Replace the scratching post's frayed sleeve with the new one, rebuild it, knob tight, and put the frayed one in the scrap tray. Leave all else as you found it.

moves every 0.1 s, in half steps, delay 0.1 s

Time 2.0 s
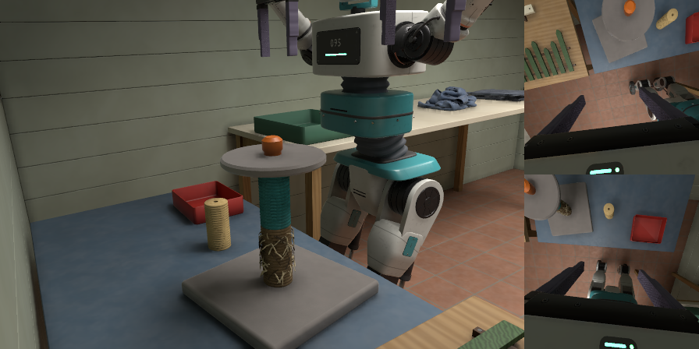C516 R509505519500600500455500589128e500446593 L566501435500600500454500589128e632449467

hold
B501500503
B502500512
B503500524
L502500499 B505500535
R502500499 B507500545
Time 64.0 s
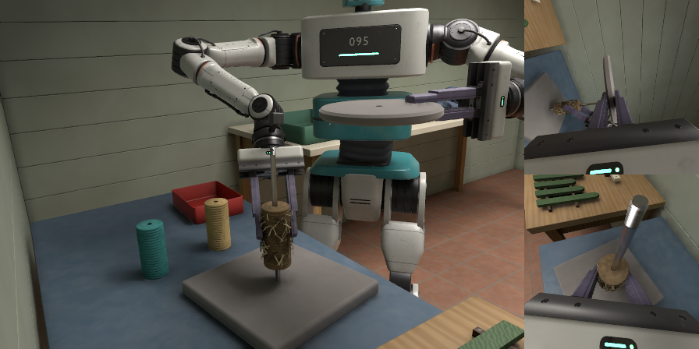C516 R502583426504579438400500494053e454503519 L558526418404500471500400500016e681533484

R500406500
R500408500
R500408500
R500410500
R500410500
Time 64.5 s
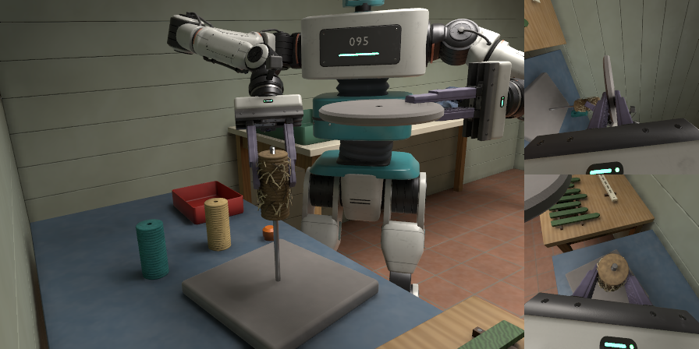C516 R502557426504579438400500494053e452488522 L558526418404500471500400500016e681533484

R500410500
R500410500e506456510
R500410500e506460510
R500412500e508464509
R498420504500502500500e508468509
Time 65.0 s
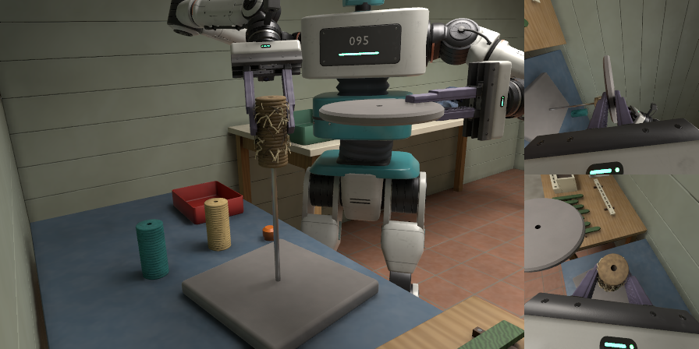C516 R502533426504579438400500494053e453477526 L558526418404500471500400500016e681533484

R493430512500508500500e506468513
R481454534500522500500
R468480558500538500500
R456500583500554500500
R448510597500564500500
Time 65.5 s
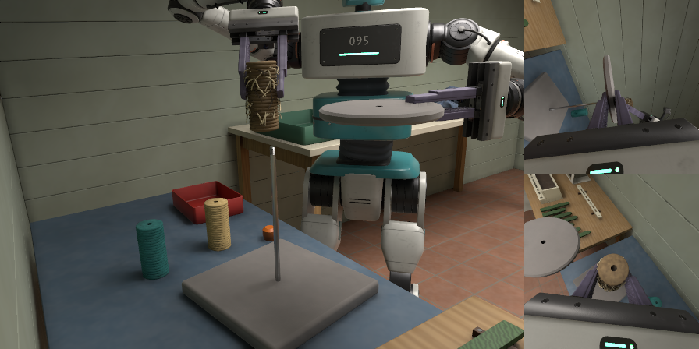C516 R499520433494579439401500510053e453469531 L558526418404500471500400500016e681533484

R448524600500568500500
R448540600502568499500e505484511
R451550598502568499500e507488500
R453554597503568501500e508496490
R454556598503568501500e506502487
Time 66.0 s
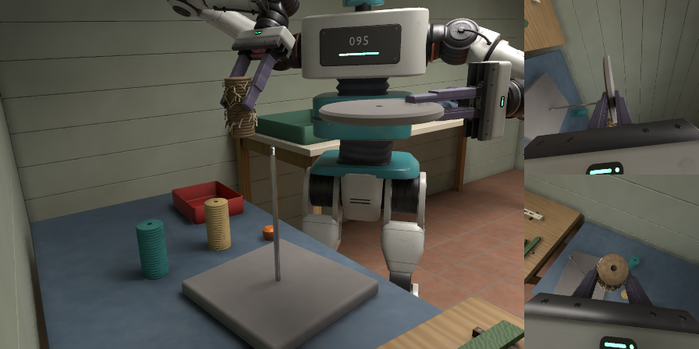C516 R483529462457579456430501571053e453464536 L558526418404500471500400500016e681533484

R455556600500568500500e501510487
R458556601500568500500e498514489
R458556601502566499500e494520494
R460556601503566501500e487522499
R462554600502568499500
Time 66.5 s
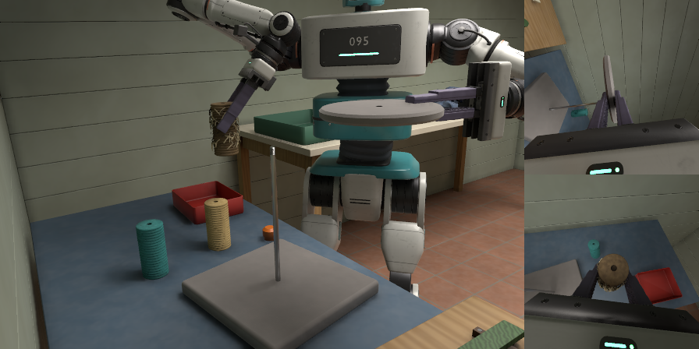C516 R471544489439579490485501599053e452467534 L558526418404500471500400500016e681533484

R465554601500568500500
R467554600500566500500
R467552600500566500500
R468552599500566500500
R470554598500566500500
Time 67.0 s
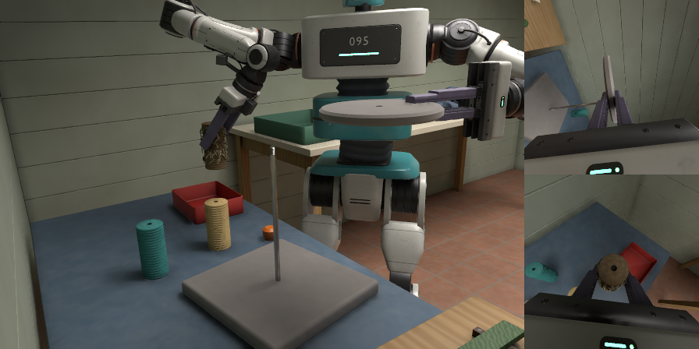C516 R462558514444579525542500591053e445477540 L558526418404500471500400500016e681533484

R472554597500566500500e468540573
R472552594500566500500
R473552588500562500500
R479556575500552500500e485562581
R485556555501538502500e492556558
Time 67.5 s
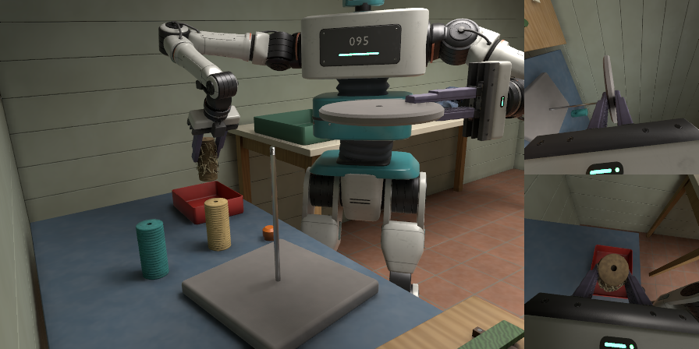C516 R453575542473579555590500544053e436490562 L558526418404500471500400500016e681533484

R491546530501520502500e497534525
R497534509500508500500
R500518500
hold
hold
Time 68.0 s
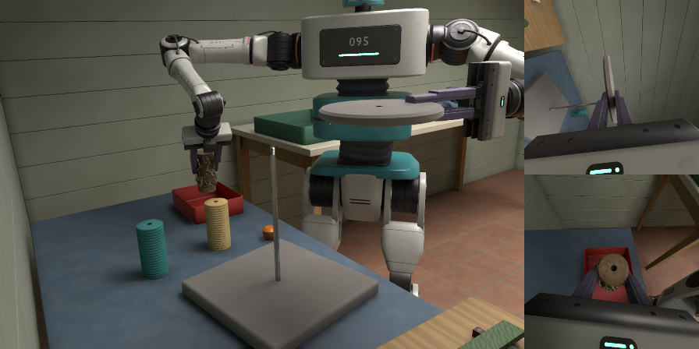C516 R452584548481578559595500531053e435498569 L558526418404500471500400500016e681533484

hold
R500514500
R500530500e497516492
R500546500
R500556500
R500550500e501522487
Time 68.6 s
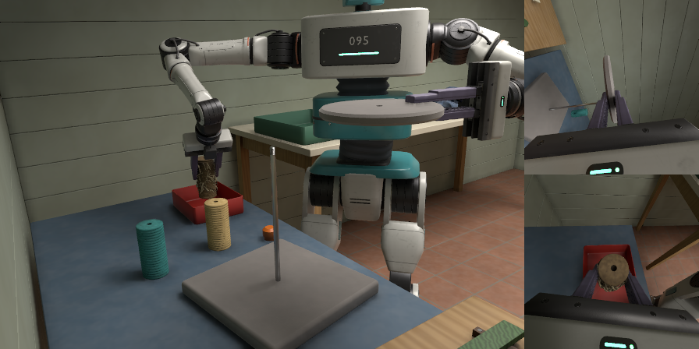C516 R452591548481578559595500531053e435501567 L558526418404500471500400500016e681532484

R500536500
R502524499497500499500
R502518499498500501521
hold
hold
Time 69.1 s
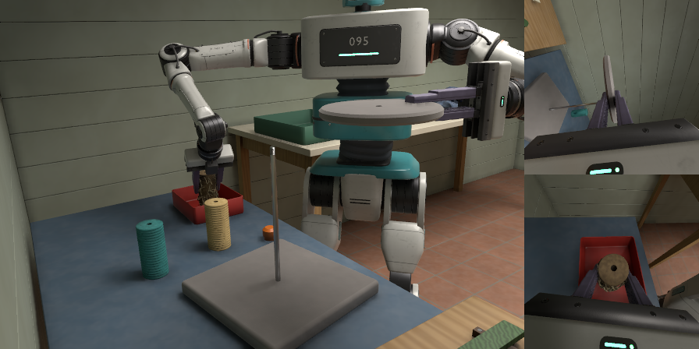C516 R452600548481579559595500531053e435505563 L558526418404500471500400500016e681533484

hold
hold
hold
hold
hold
R502484489
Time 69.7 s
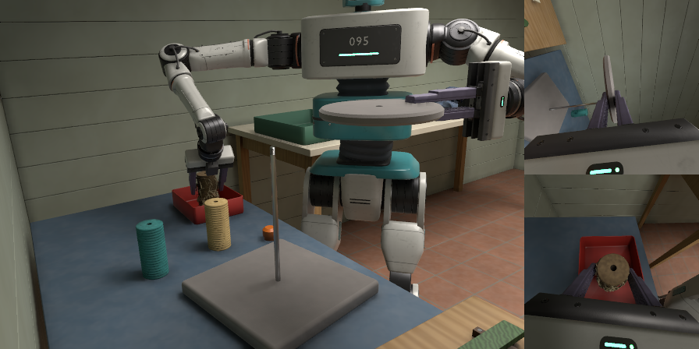C516 R452601548480579559595500531074e435505563 L558526418404500471500400500016e681533484

R507466474
R513448461
R516436451500496500526
R520434442500488500500
R520438435502476499500
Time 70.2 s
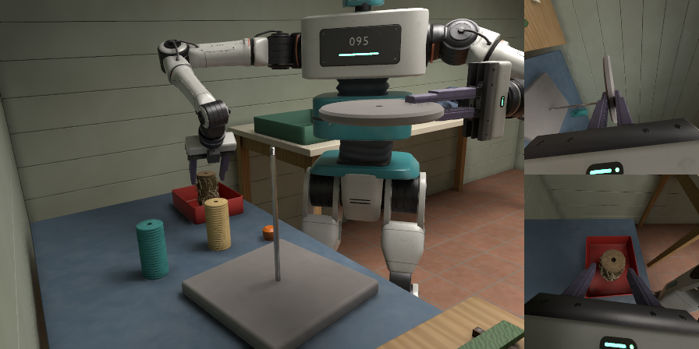C516 R455588538479579558594501533074e435502559 L558526418404500471500400500016e681533484

R521450429502460499500
R525464424500446500500
R531476418500442500500e530480414
R534486412500442500500e538478411
R535500406500448500500e551474405
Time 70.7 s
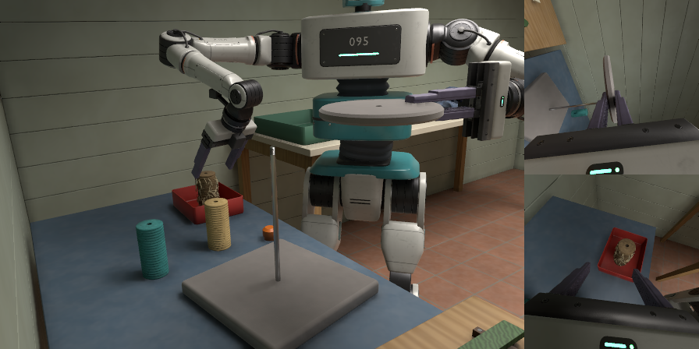C516 R461578520459579546574500567100e441497540 L558526418404500471500400500016e681533484

R537510405500458500500e554480413
R539516406500464500500
R538518407499468498500
R536518415497472499500
R530516428497478499500
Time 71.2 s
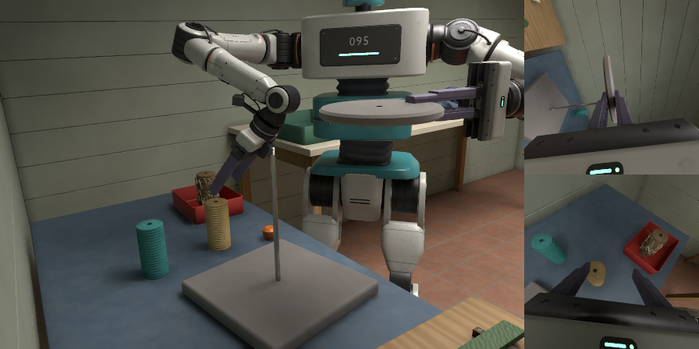C516 R473580492443579525540499592100e456494517 L558526418404500471500400500016e681533484

R521512448499484498500
R513506468499488498500
R506502484
hold
hold
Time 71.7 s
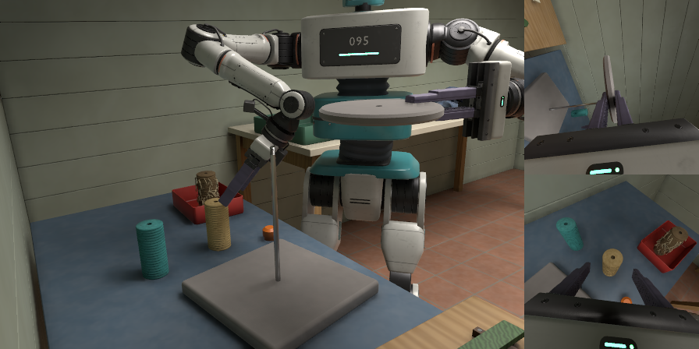C516 R477583481441579518529500596100e463496510 L558526418404500471500400500016e681533484

hold
hold
R491514504
R479530509
R467548512
R459560514
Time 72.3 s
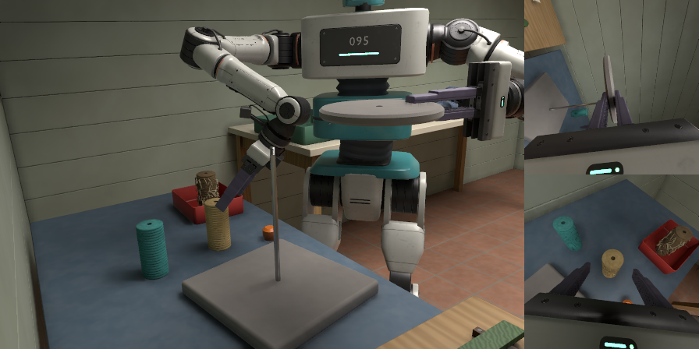C516 R474587482441579518529500596100e462498511 L558526418404500471500400500016e681533484

R461560513
R464552511500500500470
R474536507
R483522506
R492510503
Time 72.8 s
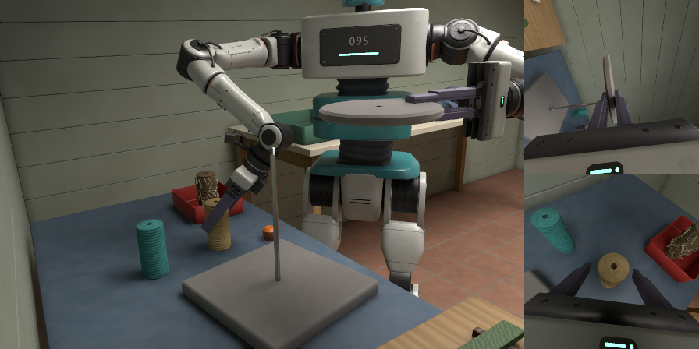C516 R465600485441579518529500596100e458505514 L558526418404500471500400500016e681533484

R498504501
hold
R500500500500500500471
R500498500
hold
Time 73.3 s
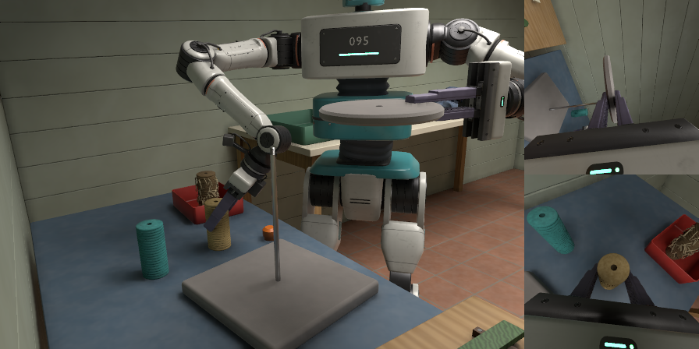C516 R464602485441579518529500596055e458505514 L558526418404500471500400500016e681533484

hold
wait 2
R500478500
R500456500
R502432499500498500500
R502416496501496502500e494448509
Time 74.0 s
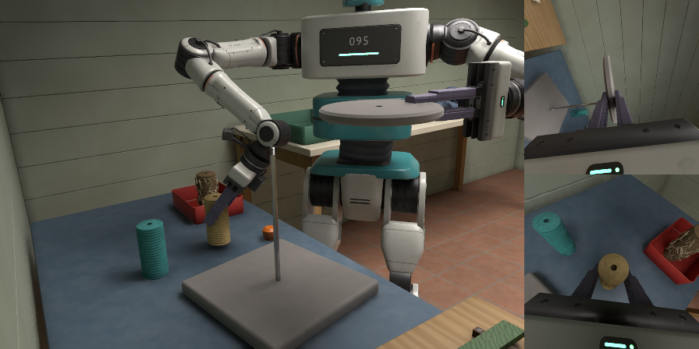C516 R464598485441579518529500596054e457503515 L558526418404500471500400500016e681533484

R507408488501490502500e495442510
R510406482500484500500e498446511
R513408472500472500500e500448512
R517410460501462502500e503442512
R524412452501452502500
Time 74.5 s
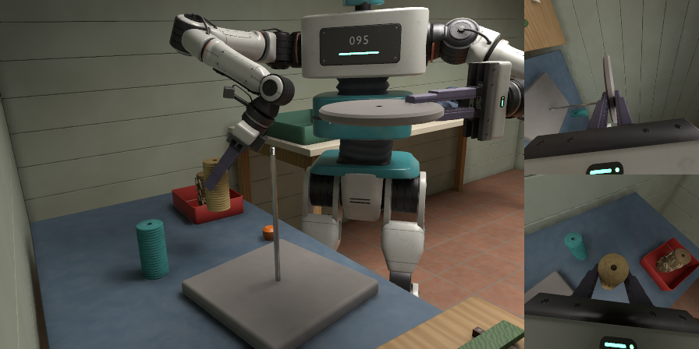C516 R466572481439579509515500599054e455488519 L558526418404500471500400500016e681533484

R530416443500444500500
R532418439500440500500
R534418438498438501500
R537420436500438500500
R537420436500438500500
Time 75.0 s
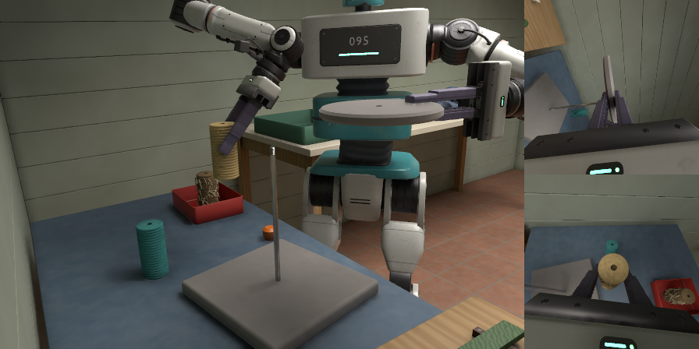C516 R474551468442579481469500595054e455475524 L558526418404500471500400500016e681533484

R538422437500436500500
R541426438498436501500
R544436436498438501500
R548448431500438500500e494496513
R551462427500436500500e497504502
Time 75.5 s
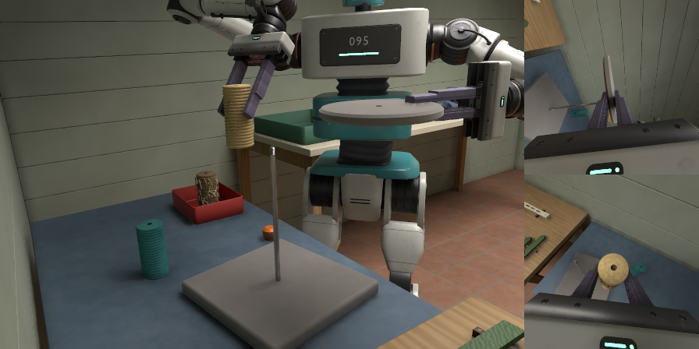C516 R485531450463579451420500561054e452469532 L558526418404500471500400500016e681533484

R552472426498438501500e499512491
R551486432498444501500e503516482
R547496439500452500500e507518477
R535502454500464500500
R522504472499478498500
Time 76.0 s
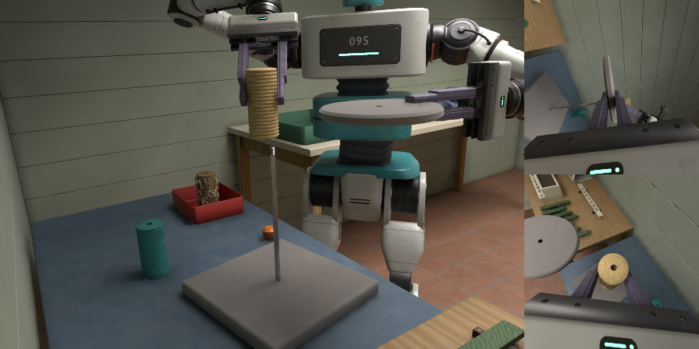C516 R500523429497579439400500505054e453472529 L558526418404500471500400500016e681533484

R511502488497490499500
R503500498498496501500
hold
hold
hold
hold
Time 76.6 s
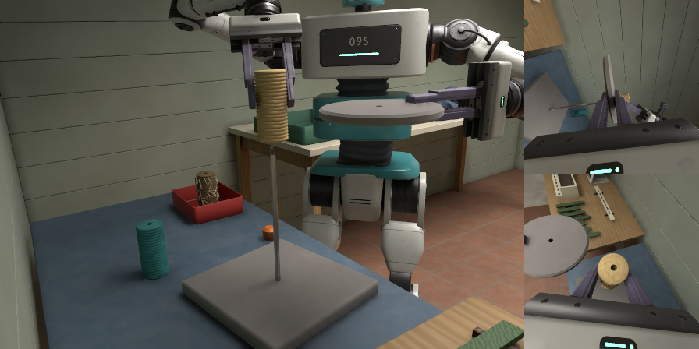C516 R503523426504579438400500494054e454474527 L558526418404500471500400500016e681533484

hold
hold
R498500501
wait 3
R501508502
R500518504
R500524504
R501520502
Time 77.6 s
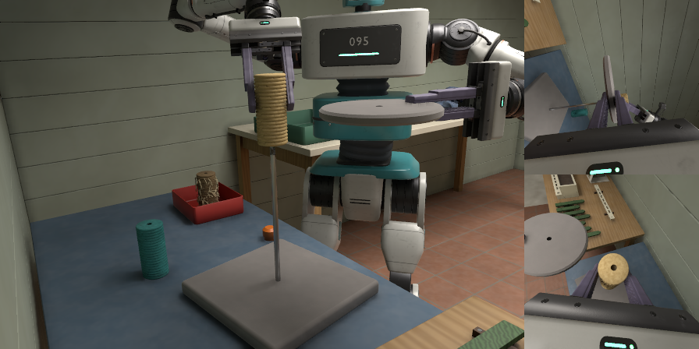C516 R502526426504579438400500494054e453475527 L558526418404500471500400500016e681533484

R500510500
hold
hold
R504502502500500504500
R508504502500500507500
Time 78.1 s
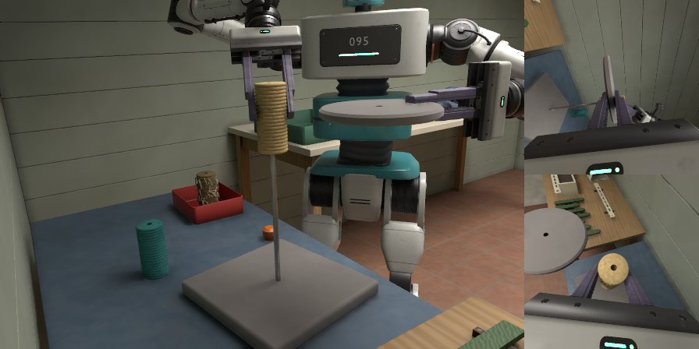C516 R502529426504579438400500494054e453476527 L558526418404500471500400500016e681533484

R507506500
R506510501
R503512501
R501512502
R501508502
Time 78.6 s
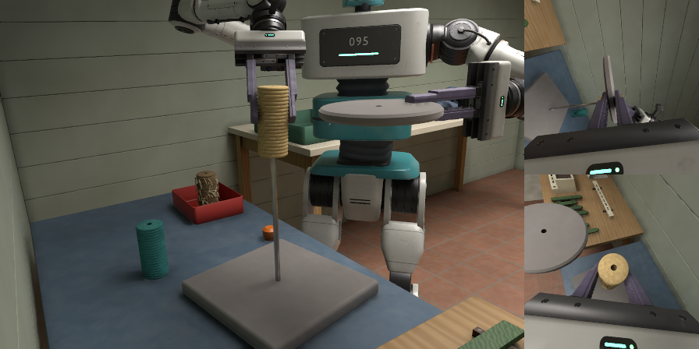C516 R503530426500578438400496494054e454476525 L558526418404500471500400500016e681533484

R503504501501500497500
hold
hold
R501512502500500496500
R498528501500500493500
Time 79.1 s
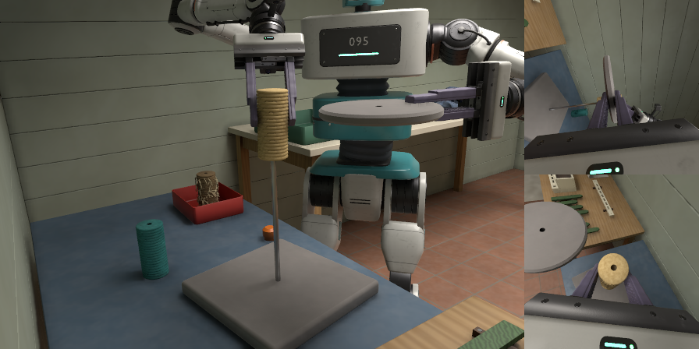C516 R503531426501579438400497494054e454476525 L558526418404500471500400500016e681533484

R498550501
R500564500
R500574500e496526493
R501578502
R501580502
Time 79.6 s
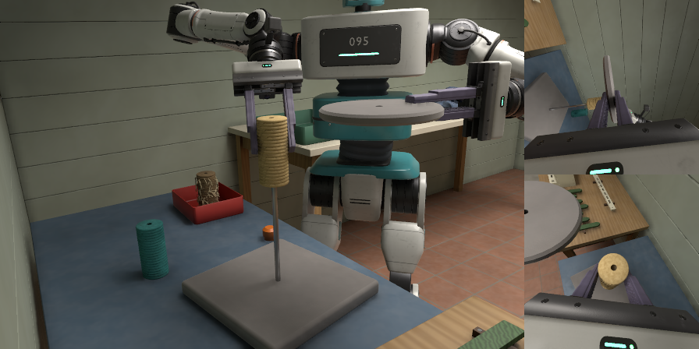C516 R502546426503579438400500494054e452483525 L558526418404500471500400500016e681533484

R501580502
R501580502
R501580502
R501580502
R501580502
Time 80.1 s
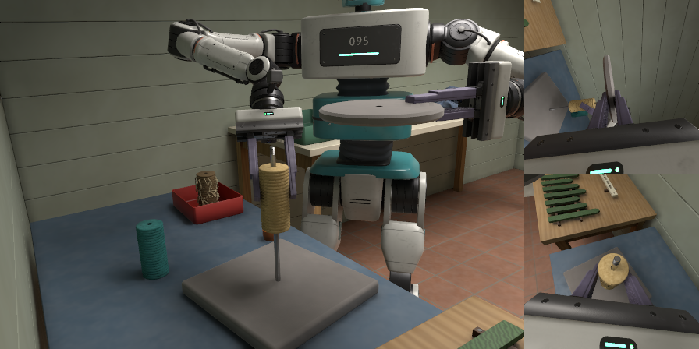C516 R502566426503579438400500494054e452494521 L558526418404500471500400500016e681533484

R501580502
R501578502
R501566502
R501552502
R501536502
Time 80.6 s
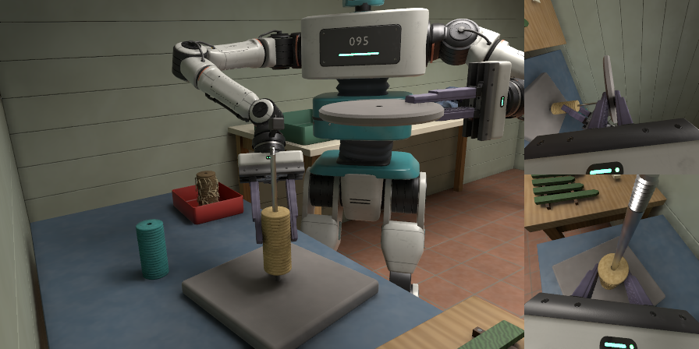C516 R502589426503579438400500494054e454506519 L558526418404500471500400500016e681533484

R501524502500500500520e507510493
R501512502
hold
hold
hold
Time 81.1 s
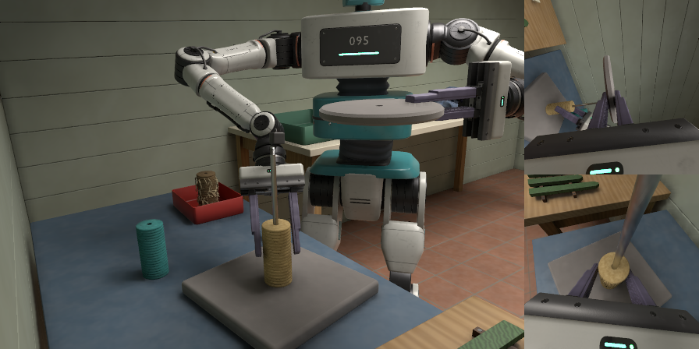C516 R503594426504579438400500494062e455509518 L558526418404500471500400500016e681533484

R499498498
hold
hold
hold
R499482513
R498464527
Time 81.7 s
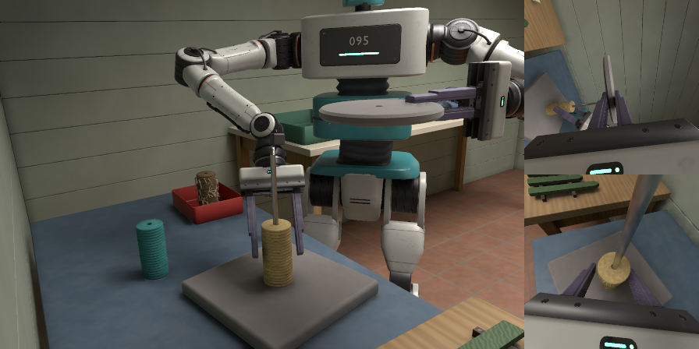C516 R503595426504579438400500494074e455509518 L558526418404500471500400500016e681533484

R495444541
R492436550502500499526
R473444555502504499500
R456462557500510500500
R434492552500516500500
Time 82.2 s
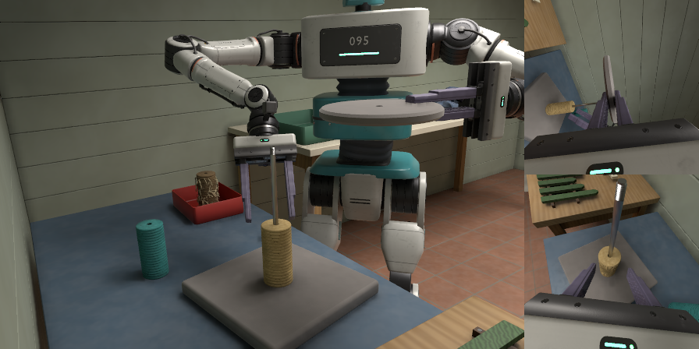C516 R498580439502579438400500497074e447501528 L558526418404500471500400500016e681533484

R415516545500520500500
R405528542501522502500e474508559
R404528540501526502500e479506556
R403522538500528500500e482510557
R400516540502530499500e485508557
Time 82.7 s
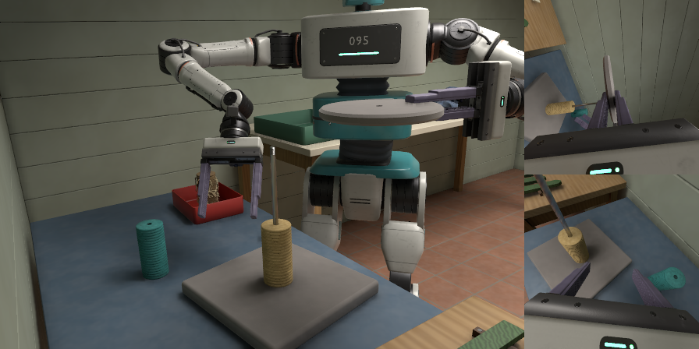C516 R474585451489579439402500518100e439502545 L558526418404500471500400500016e681532484

R396502538500534500500e487498554
R398494537500536500500
R407490533501534502500
R421488529501530502500
R444490520500522500500
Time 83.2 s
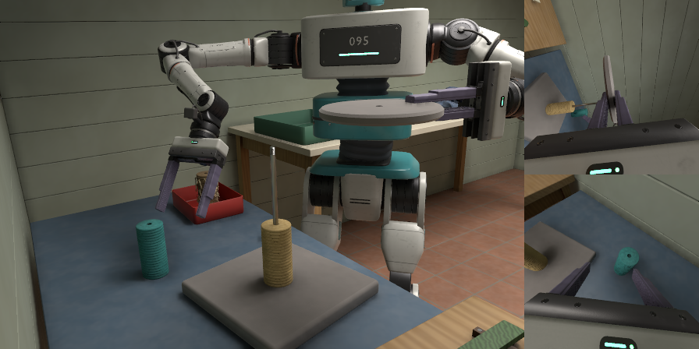C516 R448584461471579446412500547100e436503559 L558526418404500471500400500016e681533484

R465494513500514500500
R483496506
hold
hold
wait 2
R494514490500502500500
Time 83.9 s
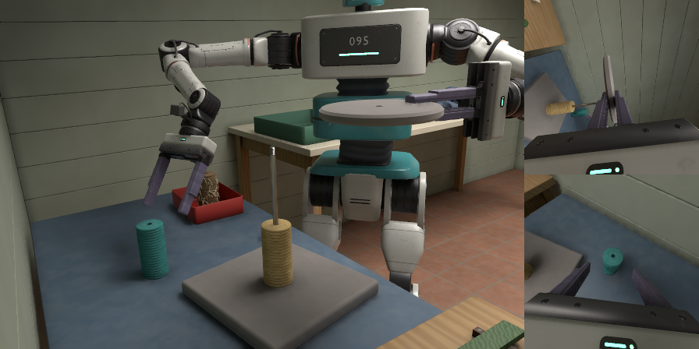C516 R441583463467579448416500554100e435502562 L558526418404500471500400500016e681533484

R487530480
R481548470
R473558462
R473558462
R477550467500500500470
